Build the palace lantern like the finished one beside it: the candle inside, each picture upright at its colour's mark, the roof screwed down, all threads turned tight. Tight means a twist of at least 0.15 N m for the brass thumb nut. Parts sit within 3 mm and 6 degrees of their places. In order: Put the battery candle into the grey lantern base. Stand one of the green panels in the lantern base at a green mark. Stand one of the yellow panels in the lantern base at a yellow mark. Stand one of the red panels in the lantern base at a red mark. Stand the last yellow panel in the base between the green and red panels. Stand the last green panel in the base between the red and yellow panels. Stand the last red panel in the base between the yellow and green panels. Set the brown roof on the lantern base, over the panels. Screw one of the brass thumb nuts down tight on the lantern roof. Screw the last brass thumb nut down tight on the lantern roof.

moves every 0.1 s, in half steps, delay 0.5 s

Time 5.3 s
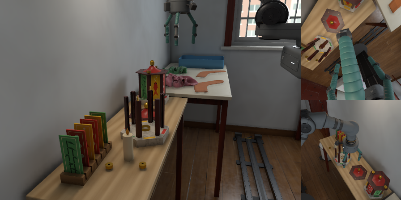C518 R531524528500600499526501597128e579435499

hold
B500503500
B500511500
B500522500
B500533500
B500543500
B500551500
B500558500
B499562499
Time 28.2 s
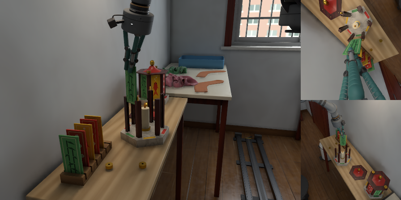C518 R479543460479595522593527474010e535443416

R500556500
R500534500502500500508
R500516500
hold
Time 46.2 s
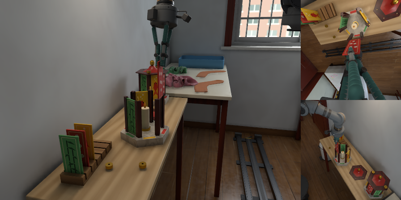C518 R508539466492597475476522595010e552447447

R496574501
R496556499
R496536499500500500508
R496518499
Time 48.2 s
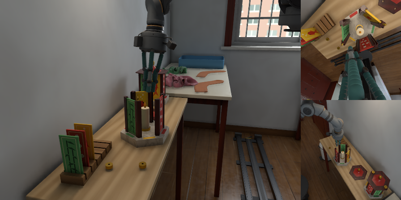C518 R493558455488598482512519597019e540452437

R441496452502538502500
R439498452500538502500
R438498450501538504500
R438498450501538504500
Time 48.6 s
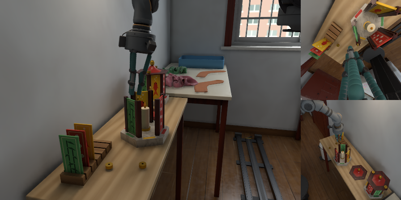C518 R480557444484598488539517590028e533452427

R438496450501540504500
R439496452501538504500
R441500452499538506500
R443512456499538506500
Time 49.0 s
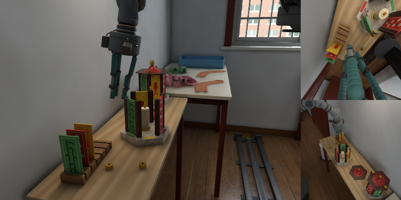C518 R467557434481598494563517576030e526454416

R448522459499536506500
R464534473499528506500
R484538488501518504500
R496524501501508504500
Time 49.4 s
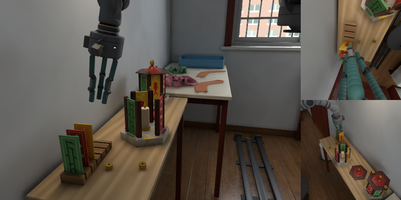C518 R453556423478597500582519555030e520459405

hold
R500500502
hold
hold
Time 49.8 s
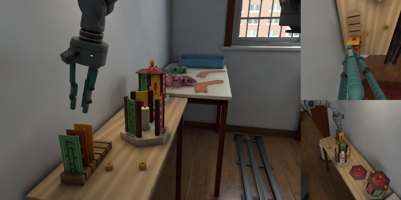C518 R444562415475597504592522534030e515467399

hold
R500520502
R501540504500500498500
R500548502
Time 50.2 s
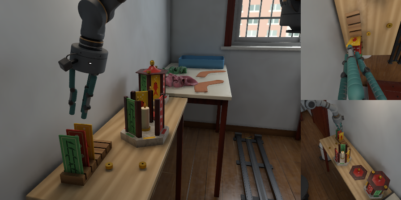C518 R444564416474596505592523532030e515467399

R500546500
R500540500
R500530502502500500479
R500518502
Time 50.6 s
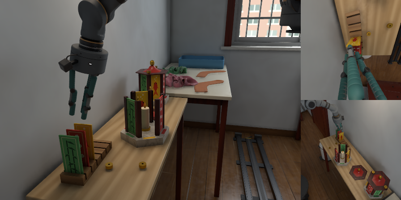C518 R444568416474597505592523532030e514471399

hold
hold
hold
R500500500
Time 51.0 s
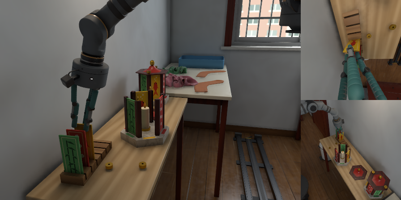C518 R444576416475597505592522532030e513478400

hold
R500500502500500500497
hold
R500500500
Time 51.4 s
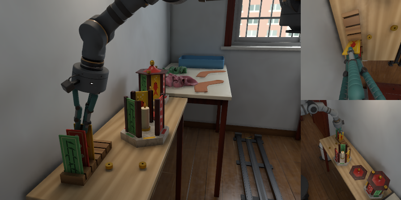C518 R444578416475597506592522532011e513478399

R500500500
hold
R500496500
R500474500
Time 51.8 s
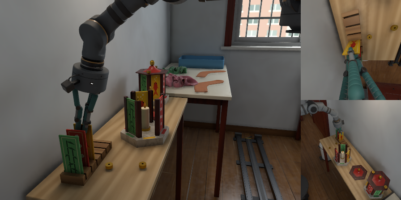C518 R444578416475597505592522532011e513478400

R502446500
R507420503500496500500
R514406510500490500500
R527404522500486498500
R543410532500484498500
R559422544500484498500
